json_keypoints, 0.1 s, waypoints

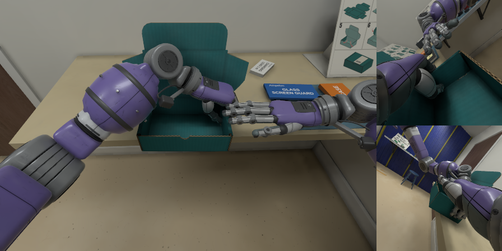R 484 -162 799, 3 53 -85, 4 85 53, 30, tips 56 104 74, 27 144 97, 4 153 102, -18 145 97. L 561 -94 786, 8 -23 -97, 3 97 -23, 4, tips 16 -42 121, 21 -61 124, 4 -61 124, -12 -64 121. Base. Head 0 47. Camera 208 0 1143, 68 0 -73, 0 -100 0
{"right": {"points": [479.8, -225.9, 900.5, 482.5, -183.6, 785.5, 484.6, -141.4, 811.9], "thumb": [55.6, 103.7, 74.2], "index": [26.5, 143.6, 96.6], "middle": [4.3, 153.4, 101.8], "ring": [-17.9, 145.4, 97.0]}, "left": {"points": [552.0, -66.1, 902.7, 561.7, -82.0, 783.6, 561.0, -105.2, 789.0], "thumb": [15.8, -42.2, 120.5], "index": [20.8, -60.6, 124.2], "middle": [4.0, -61.4, 123.8], "ring": [-12.2, -63.6, 120.7]}, "base": [0.0, 0.0, 0.000], "head": [-0.003, 0.821]}

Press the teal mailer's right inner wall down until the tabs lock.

{"right": {"points": [480.3, -226.2, 900.5, 483.0, -184.7, 785.1, 485.2, -141.3, 812.1], "thumb": [55.8, 104.3, 74.3], "index": [26.6, 143.9, 96.1], "middle": [4.3, 153.9, 101.6], "ring": [-17.4, 144.5, 97.7]}, "left": {"points": [551.6, -67.6, 901.8, 561.8, -84.0, 783.0, 561.1, -103.5, 787.3], "thumb": [18.3, -59.7, 113.2], "index": [20.3, -42.5, 117.6], "middle": [4.1, -52.8, 121.5], "ring": [-12.2, -60.9, 120.3]}, "base": [0.0, 0.5, 0.000], "head": [-0.007, 0.820]}
